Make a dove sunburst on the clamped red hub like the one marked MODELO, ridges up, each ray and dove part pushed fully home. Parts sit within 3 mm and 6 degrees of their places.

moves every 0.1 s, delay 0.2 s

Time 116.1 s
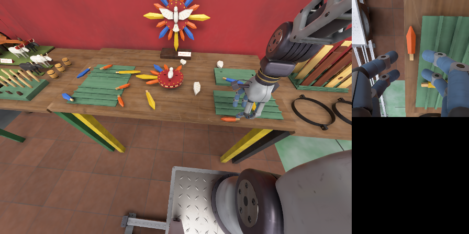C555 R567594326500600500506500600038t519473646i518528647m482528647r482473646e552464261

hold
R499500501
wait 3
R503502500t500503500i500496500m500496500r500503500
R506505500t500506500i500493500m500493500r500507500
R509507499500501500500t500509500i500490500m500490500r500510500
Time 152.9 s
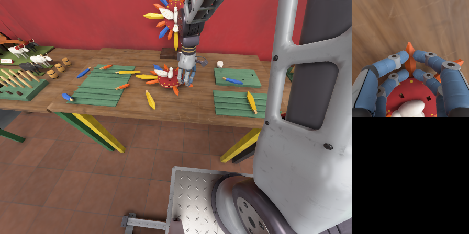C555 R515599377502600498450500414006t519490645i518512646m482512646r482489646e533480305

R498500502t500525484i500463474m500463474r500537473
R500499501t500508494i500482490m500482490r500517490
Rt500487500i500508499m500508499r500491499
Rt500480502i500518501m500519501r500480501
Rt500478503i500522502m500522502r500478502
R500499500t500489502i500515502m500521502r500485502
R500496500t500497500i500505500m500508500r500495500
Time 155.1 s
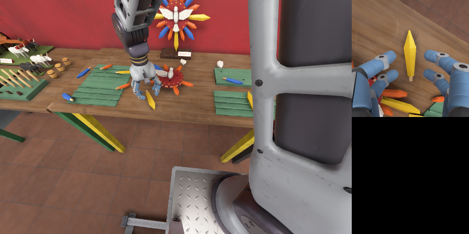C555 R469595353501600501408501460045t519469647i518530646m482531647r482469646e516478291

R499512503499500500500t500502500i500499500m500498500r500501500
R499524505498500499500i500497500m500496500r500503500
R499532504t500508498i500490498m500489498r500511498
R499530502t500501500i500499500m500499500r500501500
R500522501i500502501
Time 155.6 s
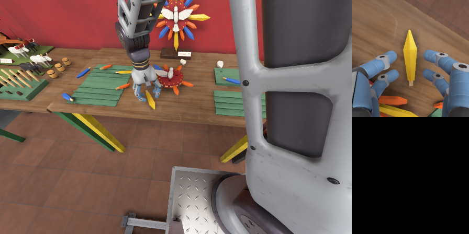C555 R469605354502600499408501460035t519474646i518525645m482525646r482475646e513481296

R501512500m500505501
R500504500500500500500
R500502500t500499500
hold
hold
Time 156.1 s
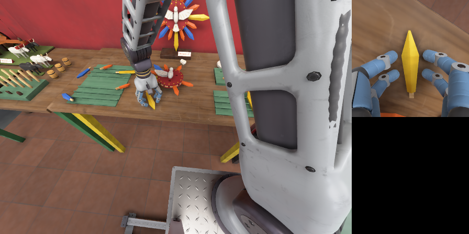C555 R469610354502600499408501460041t519471646i518529647m482529647r482472646e510484299

hold
Rt500502500i500498500m500498500r500501500
Rt500505500i500495500m500495500r500504500
Ri500495500
Rt500505500i500495500m500495500r500504500
Rt500505500i500495500m500495500r500504500
Rt500505500i500495500m500495500r500504500
Rt500505500i500495500m500495500r500504500
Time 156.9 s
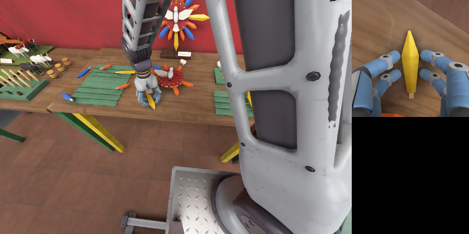C555 R469610354502600499408501460027t519479646i518522647m482522647r482477646e510484299

Rt499500500i500499500m500495500r500504500
Rt500499500m500495500r500504501
Rm500499500r500504501
Rt500501500i500498500m500499500r500501500
Rt500507498i500490497m500491497r500508497
R500500500
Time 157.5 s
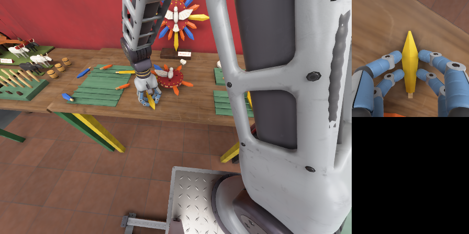C555 R469610354502600499408501460025t518479647i518520647m482518647r482481647e511484299

R500496500t500506498m500490497r500508497
R500490500t500504499i500493498r500507498
R500476500500502500500t500504499i500493498m500492497r500508497
R500463501500507500500t500505499i500492498m500491497r500509497
R501455503500520500500t500506498i500491497m500490496r500511496
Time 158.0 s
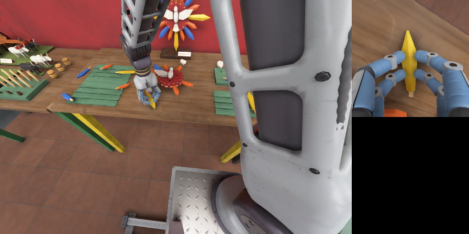C555 R469604354502600498408501461014t518484646i518515645m482513646r482484646e512482297

R503456507500533500500t500507497i500489495m500489495r500512495
R506466516501540499500t500508497i500488495m500487495r500513495
R509480526500542499500t500509496i500487494m500486494r500515494
R512491532500542500500t500510496i500486494m500485493r500516493
R513496534501542500500i500484493m500484493r500517493
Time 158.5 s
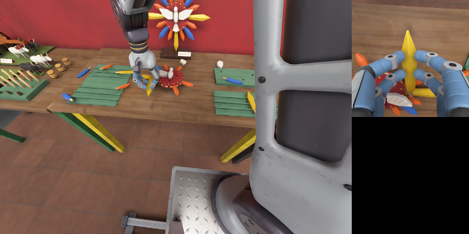C555 R472585363502600498403502526014t518484646i518514646m482513646r482484646e518478293

R512499534501542500500t500511495i500483492m500482492r500519492
R512499534501542500500t500512494i500482491m500481491r500520491
R513500534501543500500t500513494i500481491m500480490r500521490
R513500534501543500500t500514494i500479490m500479489r500522490
R513500534501542500500t500515494m500478489r500523489
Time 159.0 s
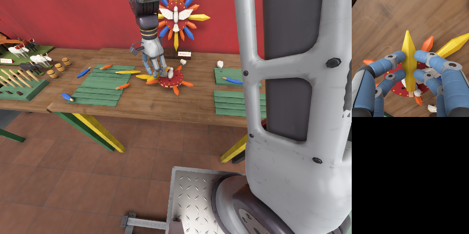C555 R479584381501600499450502587014t518484646i518514646m482513646r482484646e519484304

R512500534501542500500t500516493i500477489m500476488r500525488
R512501534501542500500t500517492i500476488m500475487r500526487
R512501534501542500500i500475487m500474486r500527487
R512500533501542500500t500518491i500474486m500473485r500528486
R513500534501542500500t500519491i500472485m500472484r500529485
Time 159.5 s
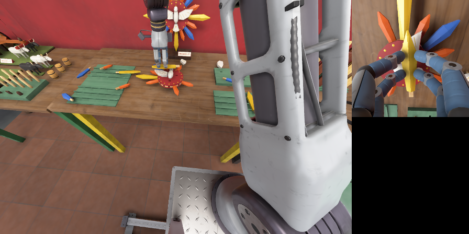C555 R485584397501600499518501598014t518484646i518514646m482513646r482484646e520492315

R513500534500542501500t500520490i500471484m500471483r500530484
R513500534500543501500t500521490m500470483r500531483
R512500533501543500500t500522489i500469482m500469481r500532482
R512501534501542500500i500468481m500468480r500533481
R512503534501542500500t500523488i500467481m500467480r500535480
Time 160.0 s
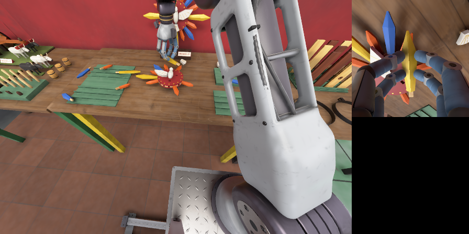C555 R492584415500600499582500557014t518485646i518514646m482513646r482484646e522504328

R513508534500541500500t500524487i500466479m500466478r500536479
R511522528500534500500t500525487i500465479m500465478r500536478
R509536521500526500500t500526486i500464477m500464476r500537477
R505533510501514500500m500463475r500538476
R501523502501505500500t500527485i500462476m500462475r500539475
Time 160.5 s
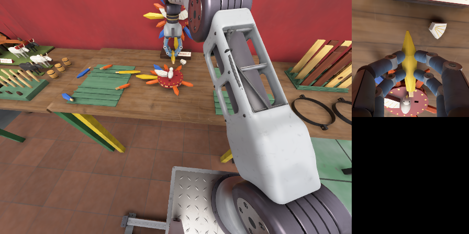C555 R498595432500600499600500491014t518485646i518514646m482513646r482484646e523524341

R499510498t500528484i500461474m500461473r500540474
R500507499m500460472r500541473
Rt500529483i500460472m500459471r500542472
Rt500530482i500459471m500459470r500543471
hold
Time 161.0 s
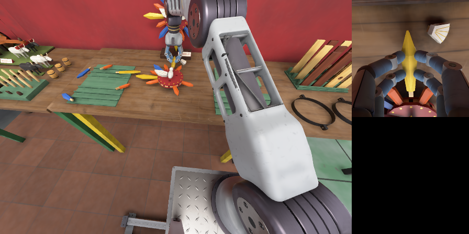C555 R498600432500600500599500489014t518485646i518514646m482513646r482484646e523525341

hold
R499499495500500501500
R499498491500501501500
R499498491
R499500494
R499499495
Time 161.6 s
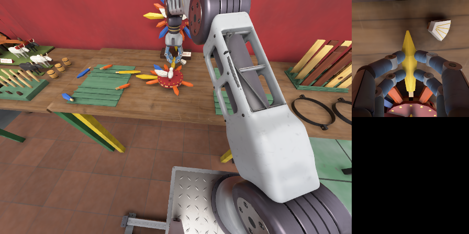C555 R498600429499600500599501488014t518485646i518514646m482513646r482484646e523520339

R500500495
R500501495
R499500494499500500500
R499500493
R499501492
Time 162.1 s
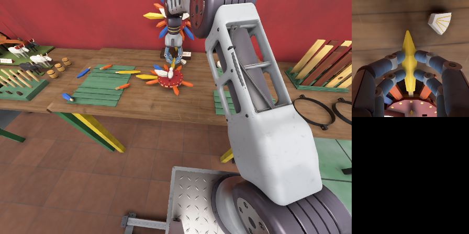C555 R498599427499600500599501488014t518485646i518514646m482513646r482484646e523517337

R499501491
R499501491
R499501491
R499500491
R499501491
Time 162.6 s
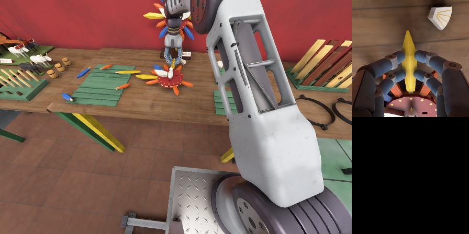C555 R498599424499600501599501488014t518485646i518514646m482513646r482484646e524514335

R499501491
hold
hold
hold
R500500497t500527485i500462475m500462474r500539475
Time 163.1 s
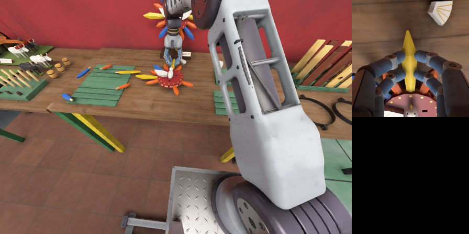C555 R497599423499600501599501488014t519485645i518514646m482513646r482484646e524512334

R500500499t500513493i500480489m500480489r500522489
R500499500t500495500i500504499m500505499r500498499
Rt500488501i500513501m500515501r500489501
Rt500486502i500515502m500517501r500486501
R500499500t500491502i500512502m500513502r500489502
R501497500i500504500m500505500r500496500
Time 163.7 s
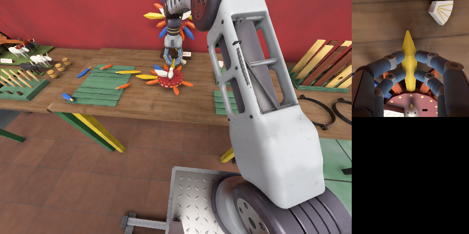C555 R497599423499600500599501488027t519477646i518521646m482520646r482479646e524513335

R501493500m500501500
R504486501499503500500t500501500i500499500m500499500
R508481502498507500500
R520482505494517501500
R530485508490528501500
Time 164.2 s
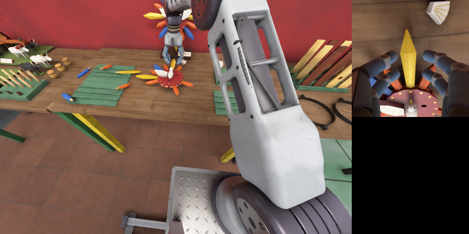C555 R499594423499600499599500485039t519472647i518528646m482528647r482473646e525513335

R537493511488534500500
R537498509488533499500
R531506506491523499500
R522510503494513499500
R511507501
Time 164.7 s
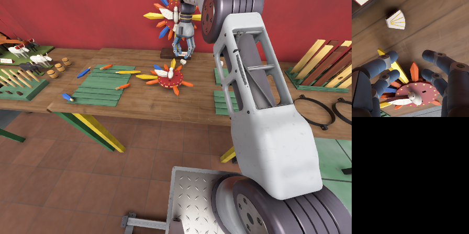C555 R515589427495598483579494439039t519473647i518527647m482527647r482473646e534528345

hold
hold
hold
B500501500
B500506501
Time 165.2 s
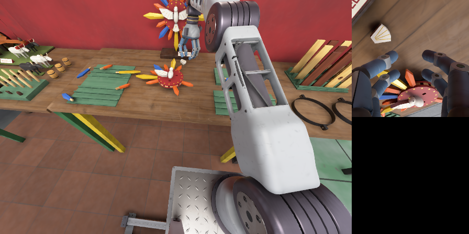C555 R519592427494598479575491434039t519473647i518527647m482527647r482473646e536531346

B500515503
B500525506
B500536508
B500545509
B501553511
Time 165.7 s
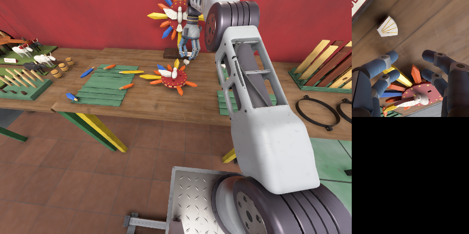C555 R519592427494598480575491434039t519473647i518527647m482527647r482473646e533531347

B501559512
B501564514
R500500500 B503567514
B504568515
B504568514
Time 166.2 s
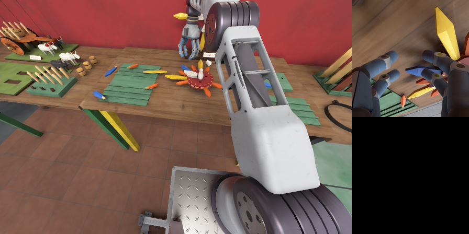C555 R519592427494598480575491434039t519473647i518527647m482527647r482473646e536531346

B505566514
B505563513
B505558512
B505551511
B505543510
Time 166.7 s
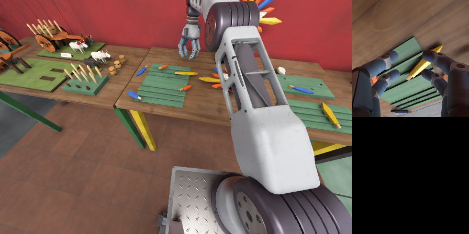C555 R519592427494598479575491434039t519473647i518527647m482527647r482473646e532531347

B504534508
B503524505
B502514503
hold
hold
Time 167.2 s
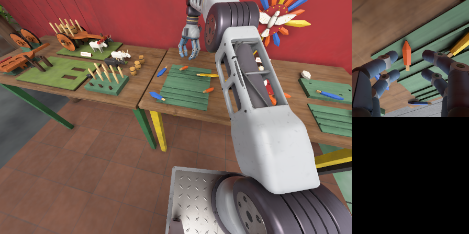C555 R519592427494598480575491434039t519473647i518527647m482527647r482473646e535531346

hold
hold
hold
R498512496t500502499i500498500m500498500r500502500
R496524493499500499500t500505499i500495499m500495499r500505499
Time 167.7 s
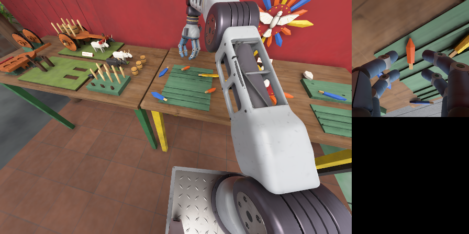C555 R519592427494598480575491434039t519473647i518527647m482527647r482473646e536531346

R496530492t500502500i500499500m500499500r500501500
R497530493500500499500t500502499i500497499m500497499r500503499
R499521494t500499500i500501500m500501500r500499500
R499512497
R500505499m500501501r500499501
